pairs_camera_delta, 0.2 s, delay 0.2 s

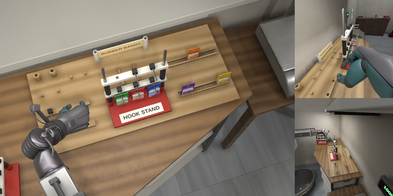R -232 23 1221, -18 -30 94, 96 -26 10, 10, tips 15 27 122, 15 68 123, 6 36 87, -8 31 79, -18 32 70. Camera 1324, 1 -37 -93

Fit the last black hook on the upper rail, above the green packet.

position x=-70 y=+24 z=+61 rotation rx=+0.0 ry=-0.5 rz=-1.0 grip=+1 thumb thumb_x=+0 thumb_y=+1 thumb_z=+0 index index_x=+0 index_y=-1 index_z=+0 middle middle_x=+0 middle_y=-1 middle_z=+0 ring ring_x=+0 ring_y=+0 ring_z=-1 little little_x=+0 little_y=+0 little_z=+1
